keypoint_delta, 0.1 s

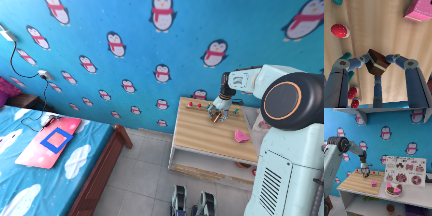R 348 552 401, 9 99 -10, -67 -1 -74, 43, tips 0 -31 146, 26 14 146, -25 14 147. Base. Camera 615, 0 77 64, 100 0 0

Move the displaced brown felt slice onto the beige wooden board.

R500500499490500491510500513t500503499i497498499m503498499 B500500500
